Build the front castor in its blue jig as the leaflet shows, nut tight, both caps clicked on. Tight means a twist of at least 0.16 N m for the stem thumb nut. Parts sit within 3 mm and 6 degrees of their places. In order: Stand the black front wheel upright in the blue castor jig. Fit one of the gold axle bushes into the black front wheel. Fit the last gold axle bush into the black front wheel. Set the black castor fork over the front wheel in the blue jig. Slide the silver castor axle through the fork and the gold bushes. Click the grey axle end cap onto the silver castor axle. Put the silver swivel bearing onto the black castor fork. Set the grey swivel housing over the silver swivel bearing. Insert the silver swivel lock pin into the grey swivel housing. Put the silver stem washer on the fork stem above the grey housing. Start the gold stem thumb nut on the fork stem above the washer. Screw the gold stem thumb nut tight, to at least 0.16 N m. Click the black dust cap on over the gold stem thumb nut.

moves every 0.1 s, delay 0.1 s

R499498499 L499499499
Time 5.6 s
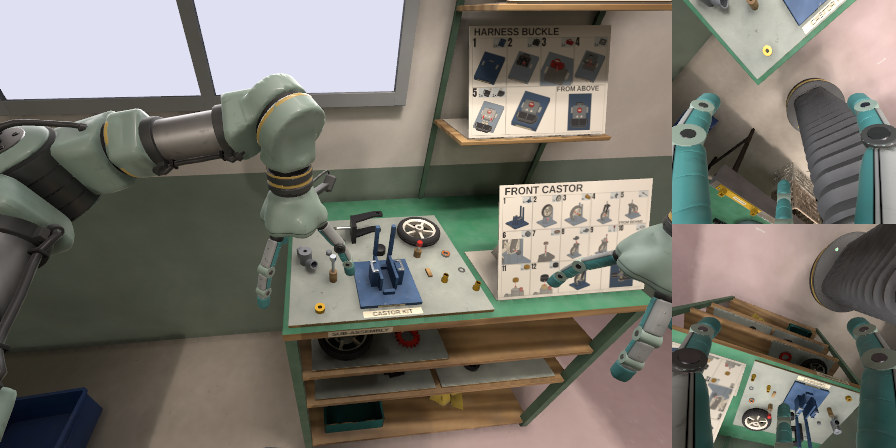C537 R597588308500600500400500506142t500418647i571541647m429541647e625504247 L486587333500600500600500493142t500582647i571459647m429459647e418539319

hold
R500498498501500500500
R502498498502501501500
R506498498503501502500e511512492
R509498497504502504500e517519488
R511498497505502505500e521525484
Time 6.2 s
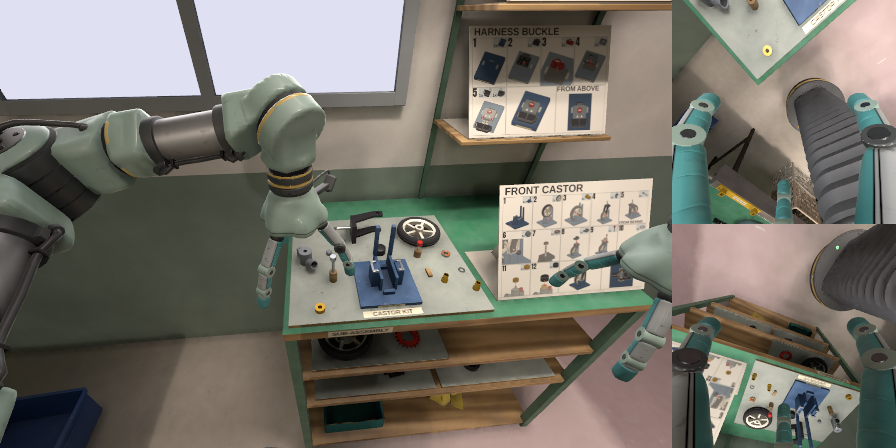C537 R598588308499600502400498507142t500418647i571541647m429541647e628507245 L486587333500600500600500493142t500582647i571459647m429459647e418539319

R513499497507503506500e524531480
R514500497508503507500e526538477
R514502497509503508500e528546475
R514504498510503509500e527552476
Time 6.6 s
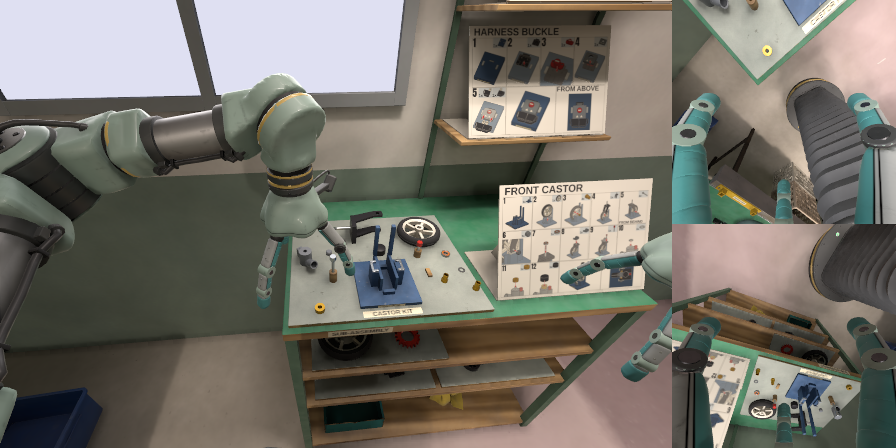C537 R602588307492599509401491510142t500418647i571541647m429541647e635518237 L486587333500600500600500493142t500582647i571459647m429459647e418539319

R512506500511503510500e526560478
R509509502511502511500e524567481
R505511504512502511500e520573486
R501512507512502512500e516578490
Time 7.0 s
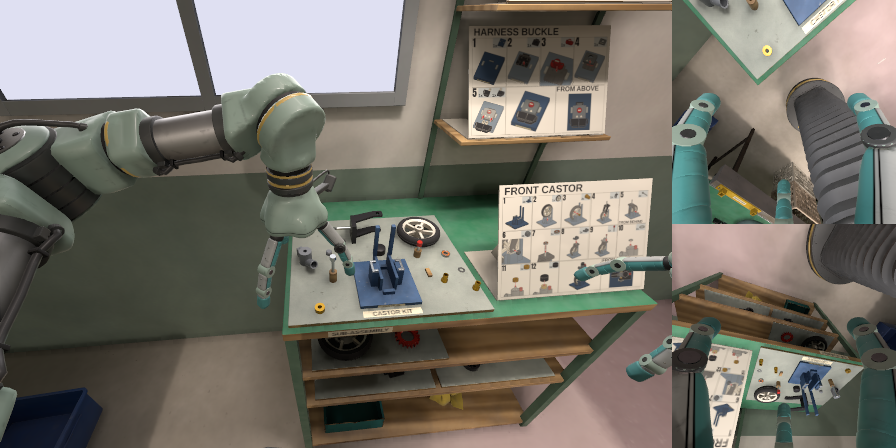C537 R606590308482596521403479511142t500418647i571541647m429541647e643538230 L486587333500600500600500493142t500582647i571459647m429459647e418539319

R497513510512501512500
R492513513512501513500
R488513515511500513500e499577510
R483512517511500513500e494574514
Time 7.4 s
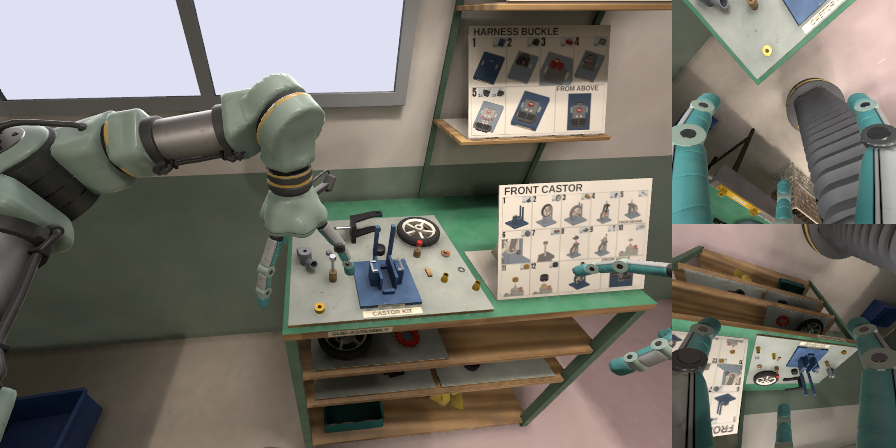C537 R605594312470589533407465508142t500418647i571541647m429541647e646563229 L486587333500600500600500493142t500582647i571459647m429459647e418539319

R480510518510499512500e490569518
R476508519510498511500e486565523
R474505520510498510500e483560526
R473502520509498510500e481554528
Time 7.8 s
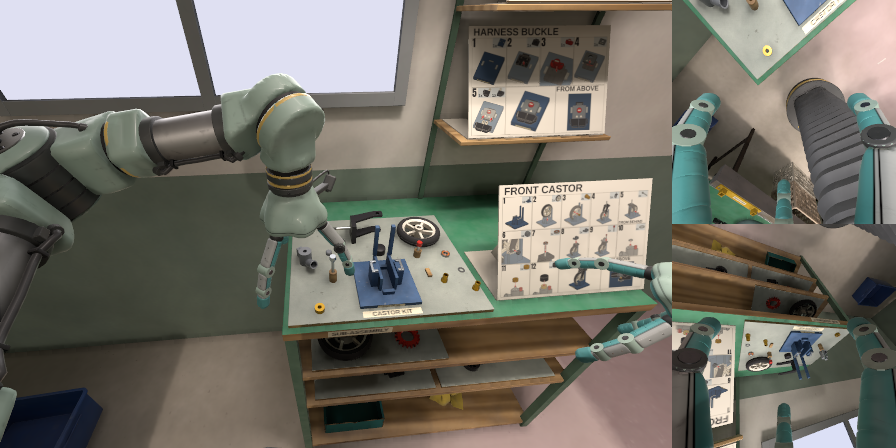C537 R599598319458581542412453503142t500418647i571541647m429541647e642583235 L486587333500600500600500493142t500582647i571459647m429459647e418539319

R474500519507498509500e480546529
R476499517506498508500e481538528
R479498514505498506500e483530524
R483497510504498504500e486523520
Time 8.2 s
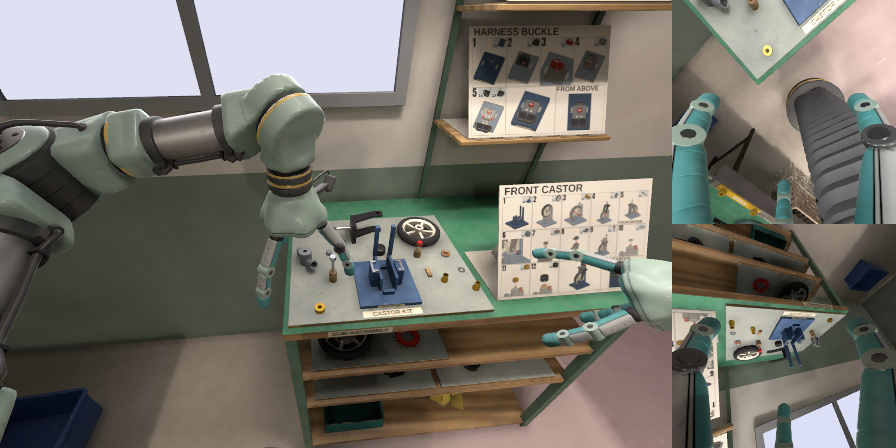C537 R591598325450573546417445497142t500418647i571541647m429541647e637596243 L486587333500600500600500493142t500582647i571459647m429459647e418539319

R487497507503499503500
hold
hold
hold
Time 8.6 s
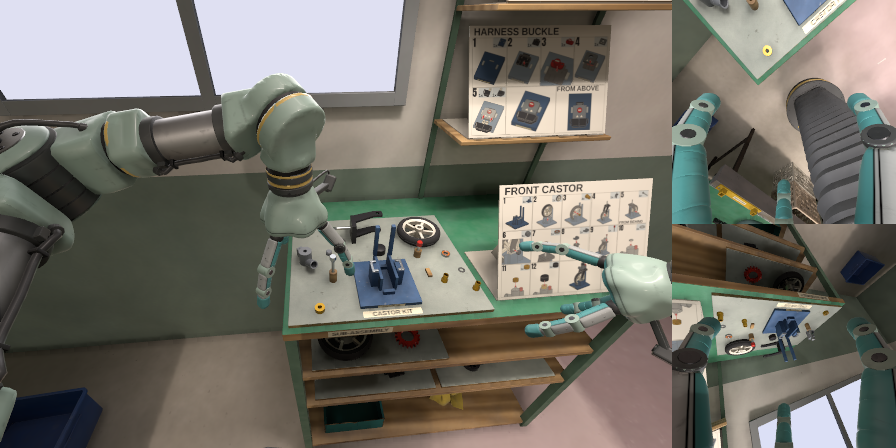C537 R588597327447570548419442495142t500418647i571541647m429541647e634600246 L486587333500600500600500493142t500582647i571459647m429459647e418539319

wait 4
R498497498
R498497497
hold
hold
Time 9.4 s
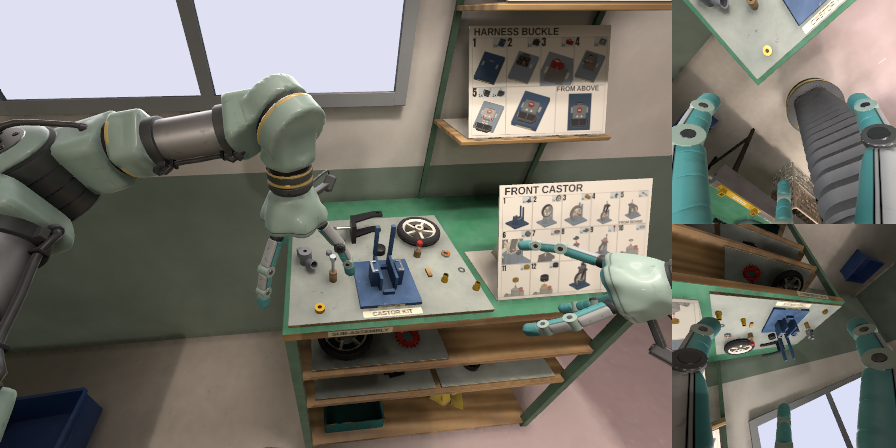C537 R588597327447570548419442495142t500418647i571541647m429541647e634600246 L486587333500600500600500493142t500582647i571459647m429459647e418539319

hold
hold
B502498500
B507492498
B514484496
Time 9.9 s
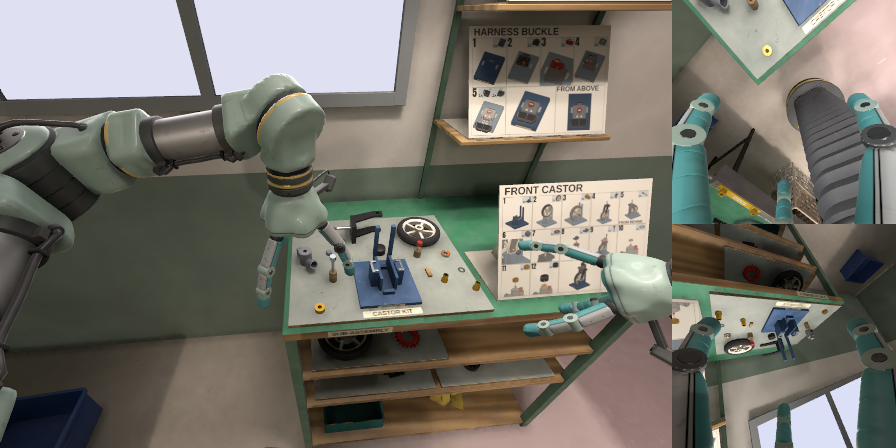C537 R588597327447570548419442494142t500418647i571541647m429541647e636600247 L486587333500600500600500493142t500582647i571459647m429459647e419539320

B521475494
B529467492
B535460490
L503499500 B539455489
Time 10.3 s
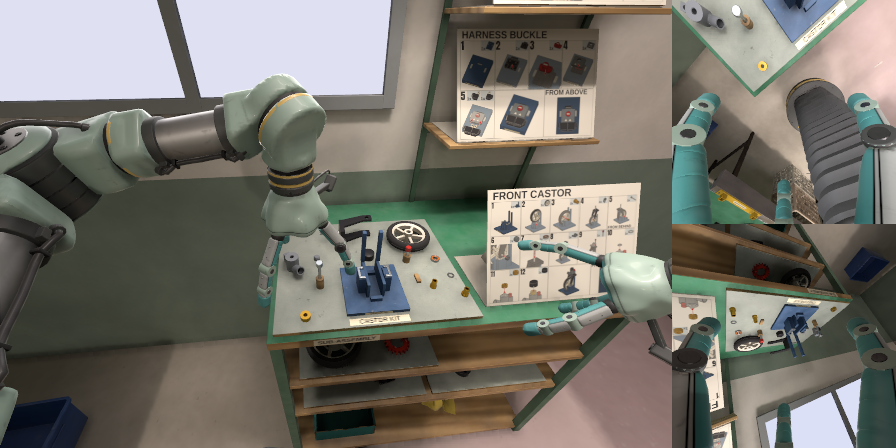C536 R588597328447570548419442495142t500418647i571541647m429541647e638600249 L487587334500600500600500493142t500582647i571459647m429459647e423539323

B542451488
B545449488
B545448488
B544448488
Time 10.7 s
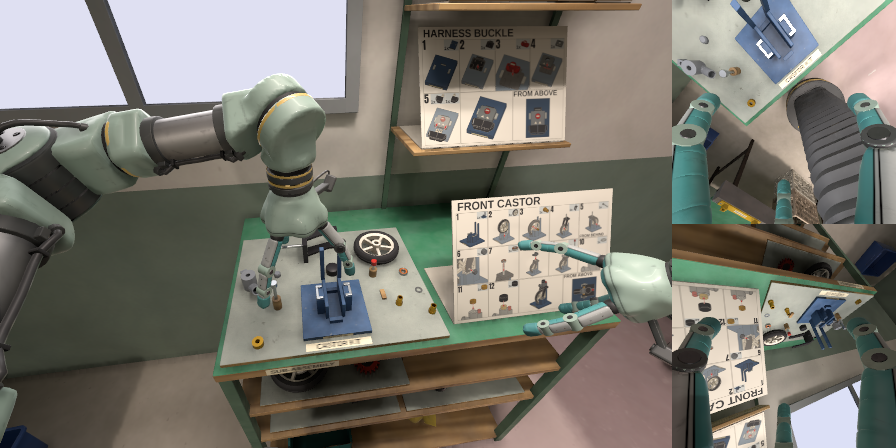C537 R588597327447570548419442495142t500418647i571541647m429541647e637600248 L486587333500600500600500493142t500582647i571459647m429459647e421539322

B543450488
B540454488
B535460490
B530466492
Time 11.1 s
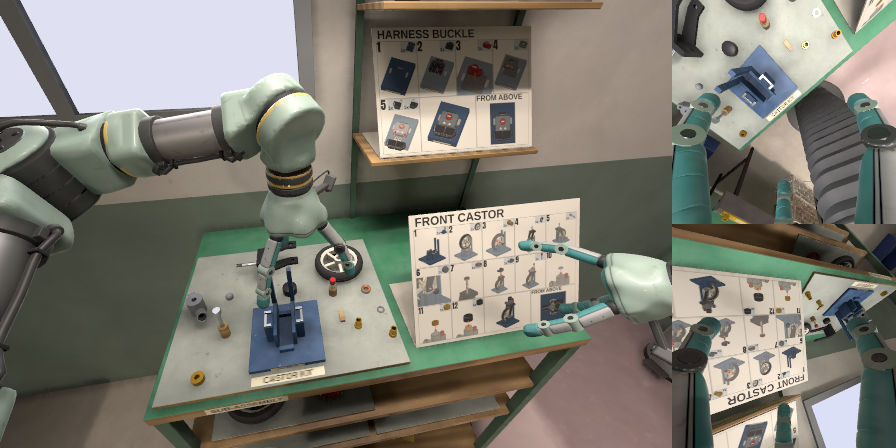C537 R587597327447570548419442495142t500418647i571541647m429541647e635600246 L485587333500600500600500494142t500582647i571459647m429459647e419539320

B524473494
B516481495
B508491497
hold
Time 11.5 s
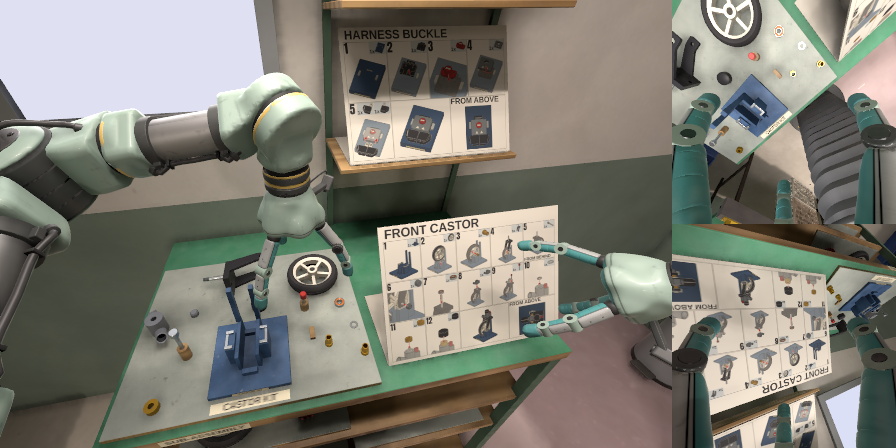C537 R586597326447570548419442495142t500418647i571541647m429541647e633600245 L485587332500600500600500494142t500582647i571459647m429459647e416539318

hold
hold
hold
hold
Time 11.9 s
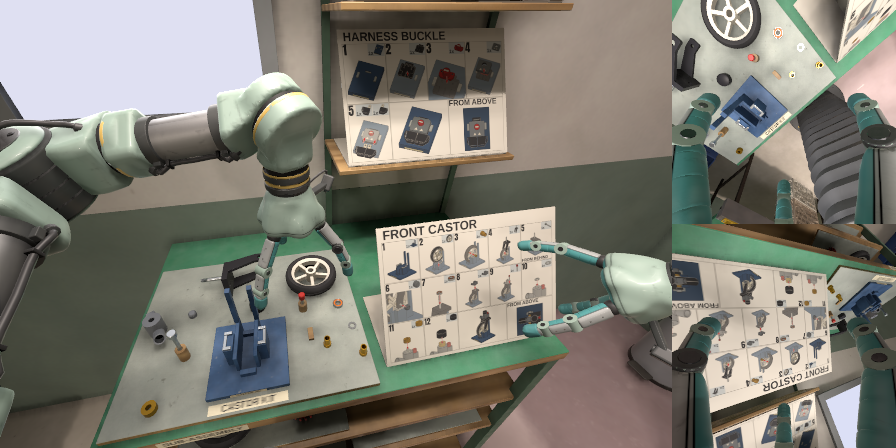C537 R587597327447570548419442494142t500418647i571541647m429541647e635600247 L486587333500600500600500494142t500582647i571459647m429459647e419539320

hold
hold
hold
hold
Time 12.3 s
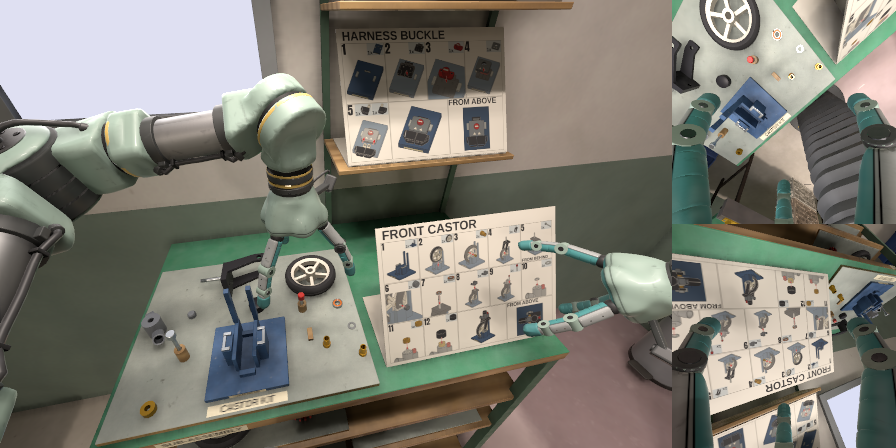C537 R587597327447570548419442495142t500418647i571541647m429541647e634600246 L486587333500600500600500493142t500582647i571459647m429459647e417539319

hold
hold
hold
L501510508501498501500t500495500i495503500m505503500
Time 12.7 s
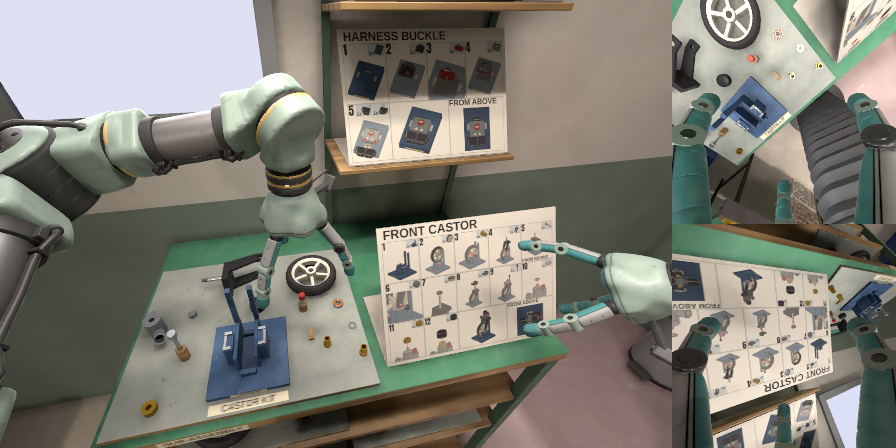C537 R588597327447570548419442495142t500418647i571541647m429541647e635600246 L486587333500600500600500493142t500582647i571459647m429459647e418539319

L503522518502495502500t500488500i489506500m511506500
L505536529503492503500t500488500i490506500m510506500
L507545536504491503500t500491500i491505500m509505500
L508550541505490504500t500494500i490506500m510506500
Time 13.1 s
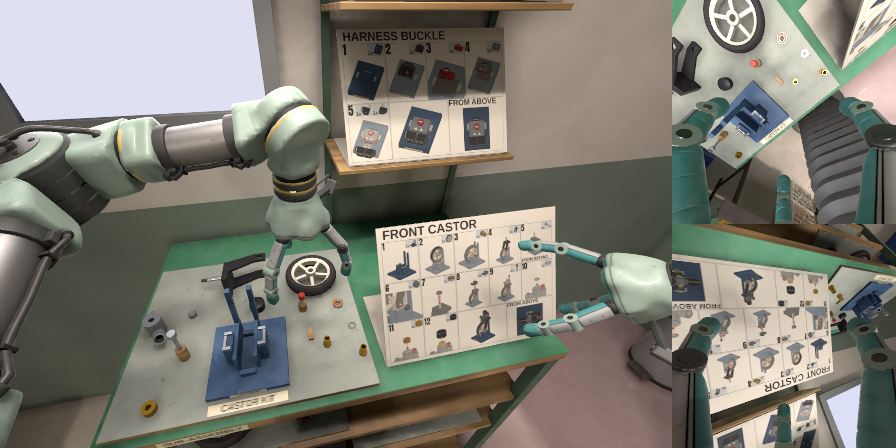C537 R587597327447570548419442495142t500418647i571541647m429541647e634600246 L487594339498600501600502499124t500570647i560465647m440465647e421544321

L508553543506489504500t500495500i490506500m510506500
L509553543506489504500t500495500i491505500m509506500
L509553543506489504500t500493500i490506500m510506500
L508553543506489504500t500492500i490506500m510506500
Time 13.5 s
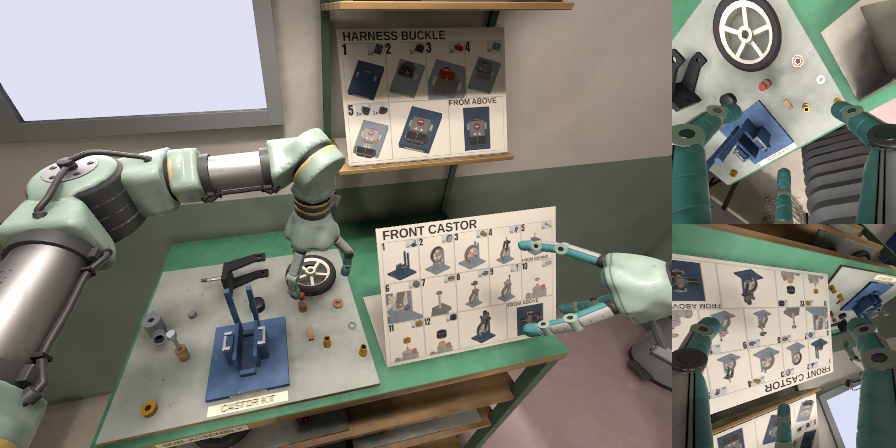C537 R587597327447570548419442495142t500418647i571541647m429541647e634600246 L490610352493600506599506510102t500563647i549471647m451472647e429552324

L508553543506489503500t500492500i490506500m510505500
L508553542507490503500t500492500i490506500m510506500e535537504
L508551541507490503500t500491500i490506500m510506500e538538502
L507544535506492503500t500491500i489506500m511506500
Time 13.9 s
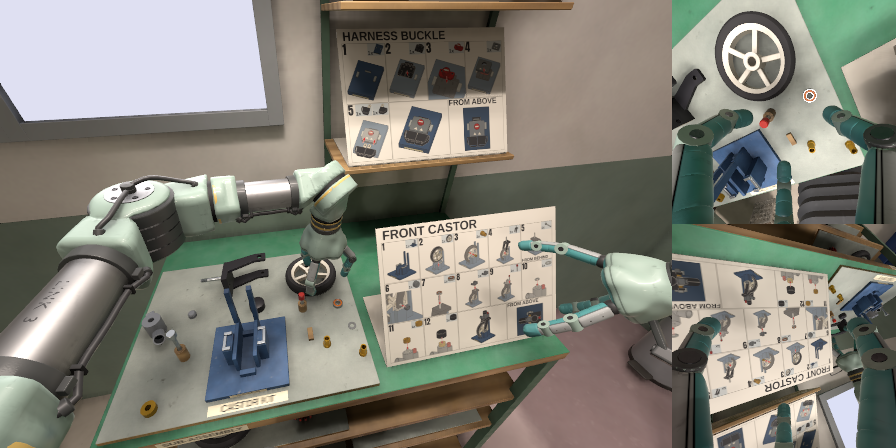C537 R587597327447570548419442495142t500418647i571541647m429541647e634600246 L493627366488599510597509522077t500553647i537479647m463479647e439563326

L505535528505493502500t500489500i490506500m510505500
L503522518t500488500i495503500m505503500
Lt500488500i496502500m504502500
Lt500497499i497501499m502502499
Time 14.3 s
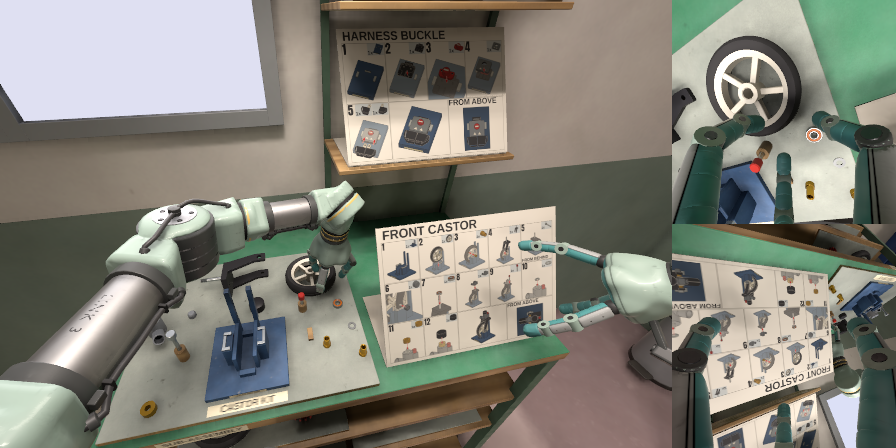C537 R587597327447570548419442495142t500418647i571541647m429541647e634600246 L494638375485598513595511529052t500539647i528484647m472484647e447569325

Lt500493498i489506496m511506496
L499499499t500496500i499500500m501500500
Li502499501m498499501
Lt500499500i502499501m498499501
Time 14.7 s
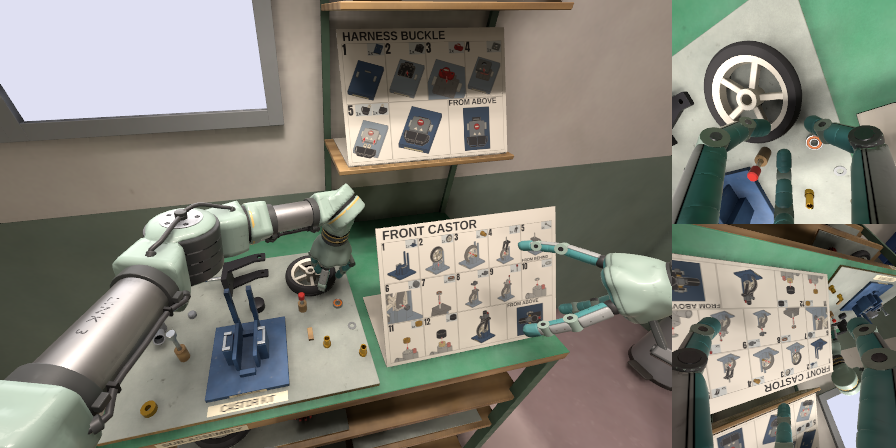C537 R587597327447570548419442495142t500418647i571541647m429541647e634600246 L495638375485598514595510529039t500532646i522487646m478487646e447570325

Lt500498500i503499500m498499500
L499498498i502499500
L498497498
L498497498
hold
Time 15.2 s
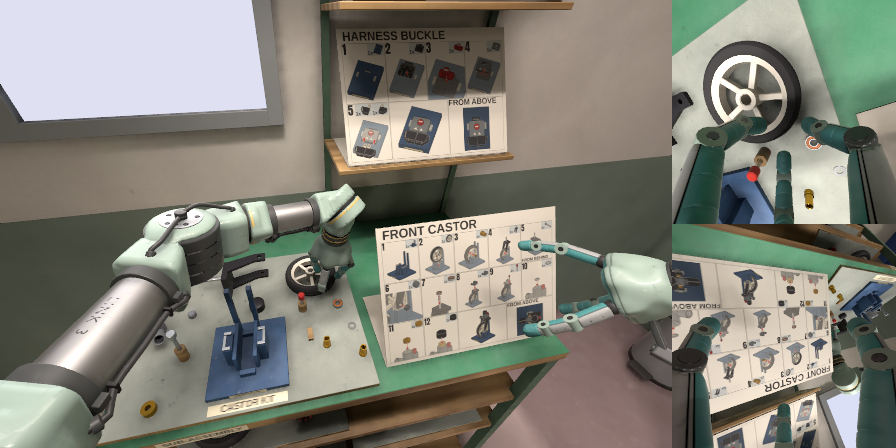C537 R587597327447570548419442495142t500418647i571541647m429541647e634600246 L495638375485598514595510529043t500530646i526485646m475485646e447569325

hold
hold
L499508501
L500518503501499500500
L500524503
